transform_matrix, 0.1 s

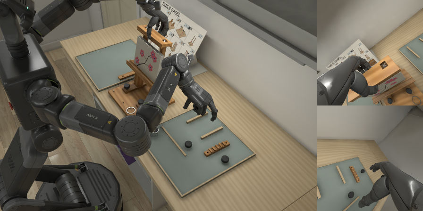R 500 -431 1091, 0 1 -100, 50 -87 0, 96, tips 15 -10 124, 24 104 125, 6 104 126, -10 40 66, -21 39 59. L 544 -46 1211, -22 0 -98, -98 -1 22, 51, tips 15 -13 124, 20 -79 125, 4 -79 126, -12 -79 122, -28 -74 109. Base. Camera -40 -1010 1887, 37 61 -70, 85 -53 0
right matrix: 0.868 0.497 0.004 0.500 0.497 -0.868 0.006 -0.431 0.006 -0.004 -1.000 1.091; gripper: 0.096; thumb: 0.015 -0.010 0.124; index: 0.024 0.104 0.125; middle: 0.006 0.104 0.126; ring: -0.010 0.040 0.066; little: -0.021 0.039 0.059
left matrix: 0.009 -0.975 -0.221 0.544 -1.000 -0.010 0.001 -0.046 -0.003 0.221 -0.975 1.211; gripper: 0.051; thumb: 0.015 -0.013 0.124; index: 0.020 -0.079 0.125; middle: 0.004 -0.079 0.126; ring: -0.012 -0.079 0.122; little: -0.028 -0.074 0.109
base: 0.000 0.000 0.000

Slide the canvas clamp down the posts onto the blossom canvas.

right matrix: 0.868 0.497 0.003 0.500 0.497 -0.868 0.005 -0.431 0.005 -0.003 -1.000 1.091
left matrix: 0.009 -0.975 -0.221 0.543 -1.000 -0.010 0.001 -0.046 -0.003 0.221 -0.975 1.205; gripper: 0.036; thumb: 0.015 -0.035 0.120; index: 0.020 -0.067 0.123; middle: 0.004 -0.071 0.124; ring: -0.012 -0.076 0.122
